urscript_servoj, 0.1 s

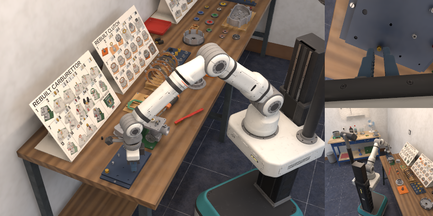R joints 3 40 87 0 53 20, 667 -35 899, 1 0 -100, -39 -92 0, 15. Torso joints 464. Base. Camera 1066 941 2119, -36 -66 -66, -88 47 0
servoj([0.0570, 0.7053, 1.5101, 0.0002, 0.9201, 0.3414])
rq_move(220)
set_torso([0.464])
set_base([0.000, 0.000, 0.0000])

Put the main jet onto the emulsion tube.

servoj([0.0577, 0.7208, 1.5117, 0.0026, 0.9071, 0.3395])
set_base([0.000, 0.000, -0.0001])
